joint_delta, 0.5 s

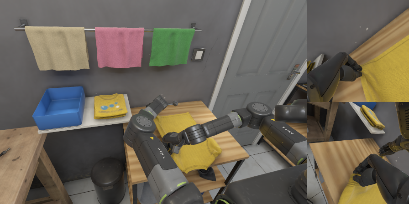R joints 95 5 -97 102 52 -70 74, 430 139 70, 0 0 -100, 85 53 0, 2, tips 14 33 125, 22 50 125, 2 51 125, -13 49 122, -28 49 109. L joints 98 16 -112 55 71 -45 54, 726 130 53, 7 0 -100, -100 0 -7, 0, tips 13 -40 125, 22 -51 126, 3 -51 126, -13 -47 122, -27 -49 110. Torso joints 235. Base. Camera -32 375 731, 78 -24 -58, -25 -97 6

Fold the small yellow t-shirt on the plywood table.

R520555503548516503492498t504535485i497481491m502491495r501498499l501500500 L510479498514464490551500t506466484i497520491m502510495r500499500l499499500 T499 B500500500
